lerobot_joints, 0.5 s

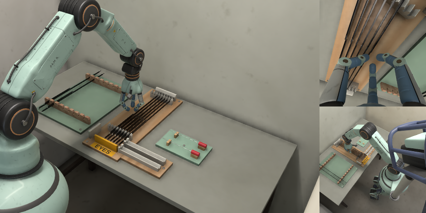R joints 19 43 91 4 39 -95, 505 -184 56, 1 0 -100, 29 96 0, 20, tips 0 -18 146, 16 9 147, -16 9 147. Torso joints 284. Base. Camera -728 -626 989, 79 20 -58, 28 -96 5
{"j1.pos": 19.2, "j2.pos": 42.7, "j3.pos": 91.2, "j4.pos": 4.1, "j5.pos": 38.7, "j6.pos": -95.5, "grip.pos": 14, "thumb_x.pos": 0.0, "thumb_y.pos": -18.0, "thumb_z.pos": 146.4, "index_x.pos": 16.0, "index_y.pos": 9.3, "index_z.pos": 146.5, "middle_x.pos": -15.6, "middle_y.pos": 8.8, "middle_z.pos": 146.7, "t1.pos": 283.8, "forward.pos": 0.0, "left.pos": 0.0, "turn_left.pos": 0.0}

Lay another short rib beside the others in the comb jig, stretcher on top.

{"j1.pos": 7.9, "j2.pos": 40.9, "j3.pos": 91.5, "j4.pos": 1.6, "j5.pos": 40.1, "j6.pos": -82.3, "grip.pos": 14, "thumb_x.pos": 0.0, "thumb_y.pos": -17.9, "thumb_z.pos": 146.4, "index_x.pos": 15.8, "index_y.pos": 9.3, "index_z.pos": 146.4, "middle_x.pos": -15.4, "middle_y.pos": 8.6, "middle_z.pos": 146.6, "t1.pos": 283.8, "forward.pos": 0.0, "left.pos": 0.0, "turn_left.pos": 0.0}
